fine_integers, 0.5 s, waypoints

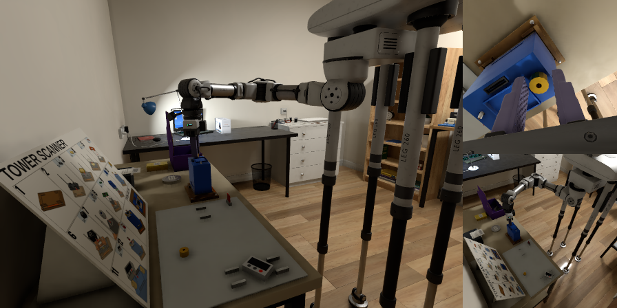R 688 -219 960, -1 1 -100, -41 -91 0, 27. Base. Camera 862 607 1160, -34 -91 -24, -93 36 -3
68819,-21895,96026,-30673,6533,154,2726,0,0,0

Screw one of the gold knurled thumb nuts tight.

68842,-21864,96036,-30669,6554,155,26,-4,13,0
